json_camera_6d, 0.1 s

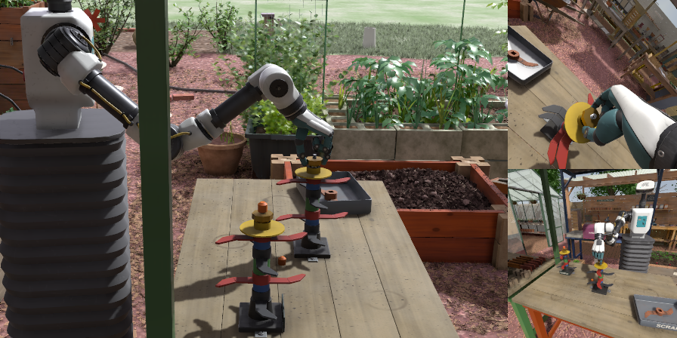R 148 -21 1848, -2 95 32, 98 -5 20, 20, tips 14 23 124, 15 71 125, 7 43 68, -10 40 60, -21 40 55. Base. Camera 788, 1 -95 -31
{"arm": {"position": [0.148, -0.021, 1.848], "rotation": [-0.210, -0.312, 0.926, 0.978, -0.050, 0.204], "gripper": 0.020, "thumb": [0.014, 0.023, 0.124], "index": [0.015, 0.071, 0.125], "middle": [0.007, 0.043, 0.068], "ring": [-0.010, 0.040, 0.060], "little": [-0.021, 0.040, 0.055]}, "base": [0.000, 0.000, 0.000]}

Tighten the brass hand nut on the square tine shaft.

{"arm": {"position": [0.148, -0.023, 1.847], "rotation": [0.299, -0.293, 0.908, 0.954, 0.107, -0.280], "gripper": 0.005, "thumb": [0.017, 0.040, 0.119], "index": [0.018, 0.051, 0.120], "middle": [0.007, 0.043, 0.066], "ring": [-0.010, 0.040, 0.058], "little": [-0.021, 0.040, 0.054]}, "base": [0.000, 0.000, 0.000]}
